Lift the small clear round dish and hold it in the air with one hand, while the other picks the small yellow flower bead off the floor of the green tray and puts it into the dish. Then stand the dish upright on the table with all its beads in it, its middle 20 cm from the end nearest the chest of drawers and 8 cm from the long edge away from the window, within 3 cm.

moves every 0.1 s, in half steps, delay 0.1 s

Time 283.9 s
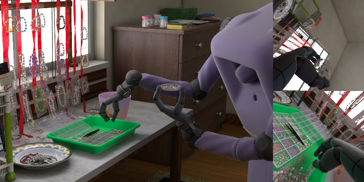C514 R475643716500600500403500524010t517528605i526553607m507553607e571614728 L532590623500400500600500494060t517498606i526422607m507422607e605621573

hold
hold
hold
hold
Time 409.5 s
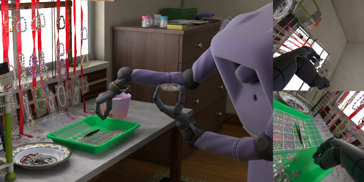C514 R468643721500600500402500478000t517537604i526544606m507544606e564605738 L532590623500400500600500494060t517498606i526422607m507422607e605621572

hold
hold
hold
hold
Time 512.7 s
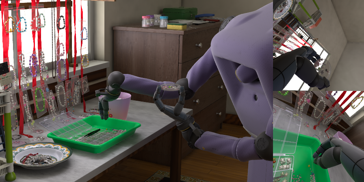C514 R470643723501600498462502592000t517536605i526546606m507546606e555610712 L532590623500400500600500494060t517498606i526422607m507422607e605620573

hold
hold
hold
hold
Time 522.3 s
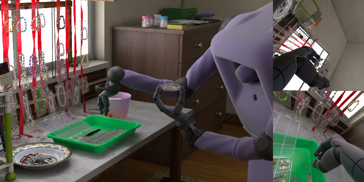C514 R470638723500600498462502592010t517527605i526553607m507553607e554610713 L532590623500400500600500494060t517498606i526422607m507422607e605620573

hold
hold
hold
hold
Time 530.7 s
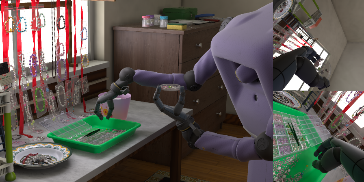C514 R469643722500600500400500497010t517527605i526553607m507553607e566606737 L532590623500400500600500494060t517498606i526422607m507422607e605621573

hold
hold
hold
hold
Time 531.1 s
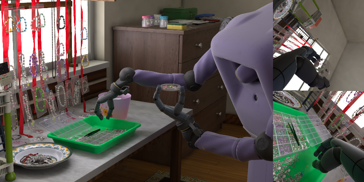C514 R469643722500600500400500497010t517527605i526553607m507553607e566606737 L532590623500400500600500494060t517498606i526422607m507422607e605621573

hold
hold
hold
hold
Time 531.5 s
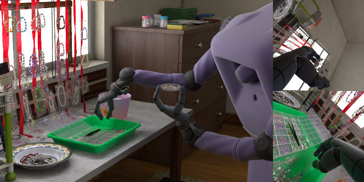C514 R469643722500600500400500497010t517527605i526553607m507553607e566606737 L532590623500400500600500494060t517498606i526422607m507422607e605621573

hold
hold
hold
hold
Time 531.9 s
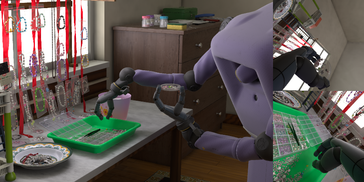C514 R469643722500600500400500497010t517527605i526553607m507553607e566606737 L532590623500400500600500494060t517498606i526422607m507422607e605621573

hold
hold
hold
hold
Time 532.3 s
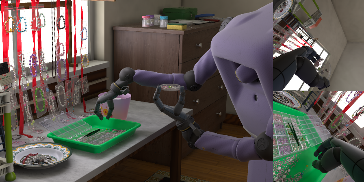C514 R469643722500600500400500497010t517527605i526553607m507553607e566606737 L532590623500400500600500494060t517498606i526422607m507422607e605621573

hold
hold
hold
hold
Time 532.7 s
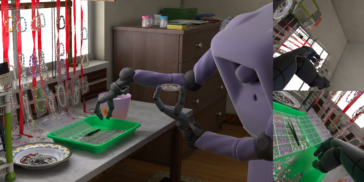C514 R469643722500600500400500497010t517527605i526553607m507553607e566606737 L532590623500400500600500494060t517498606i526422607m507422607e605621573

hold
hold
hold
hold
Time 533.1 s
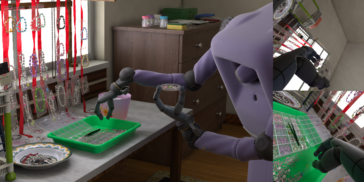C514 R469643722500600500400500497010t517527605i526553607m507553607e566606737 L532590623500400500600500494060t517498606i526422607m507422607e605621573

hold
hold
hold
hold
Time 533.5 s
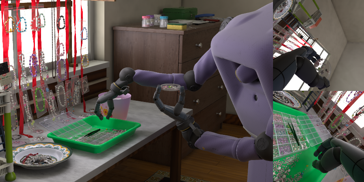C514 R469643722500600500400500497010t517527605i526553607m507553607e566606737 L532590623500400500600500494060t517498606i526422607m507422607e605621573

hold
hold
hold
hold
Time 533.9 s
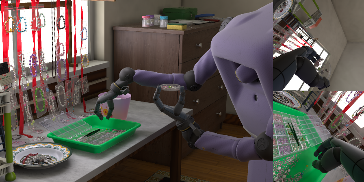C514 R469643722500600500400500497010t517527605i526553607m507553607e566606737 L532590623500400500600500494060t517498606i526422607m507422607e605621573

hold
hold
hold
hold
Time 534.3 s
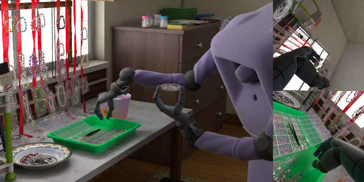C514 R469643722500600500400500497010t517527605i526553607m507553607e566606737 L532590623500400500600500494060t517498606i526422607m507422607e605621573

hold
hold
hold
hold
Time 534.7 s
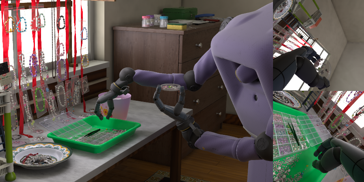C514 R469643722500600500400500497010t517527605i526553607m507553607e566606737 L532590623500400500600500494060t517498606i526422607m507422607e605621573

hold
hold
hold
hold
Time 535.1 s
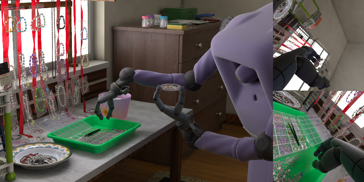C514 R469643722500600500400500497010t517527605i526553607m507553607e566606737 L532590623500400500600500494060t517498606i526422607m507422607e605621573

hold
hold
hold
hold
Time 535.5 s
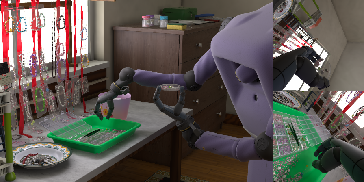C514 R469643722500600500400500497010t517527605i526553607m507553607e566606737 L532590623500400500600500494060t517498606i526422607m507422607e605621573

hold
hold
hold
hold
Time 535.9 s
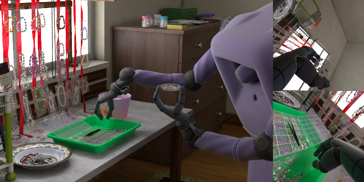C514 R469643722500600500400500497010t517527605i526553607m507553607e566606737 L532590623500400500600500494060t517498606i526422607m507422607e605621573

hold
hold
hold
hold
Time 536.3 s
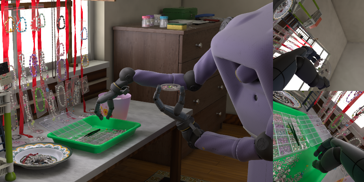C514 R469643722500600500400500497010t517527605i526553607m507553607e566606737 L532590623500400500600500494060t517498606i526422607m507422607e605621573

hold
hold
hold
hold
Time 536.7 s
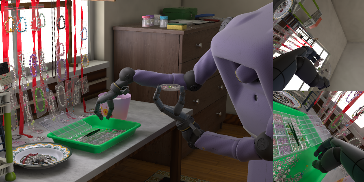C514 R469643722500600500400500497010t517527605i526553607m507553607e566606737 L532590623500400500600500494060t517498606i526422607m507422607e605621573

hold
hold
hold
hold
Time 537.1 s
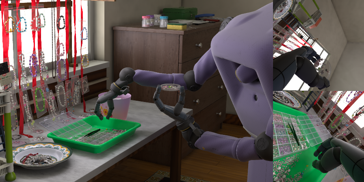C514 R469643722500600500400500497010t517527605i526553607m507553607e566606737 L532590623500400500600500494060t517498606i526422607m507422607e605621573

hold
hold
hold
hold
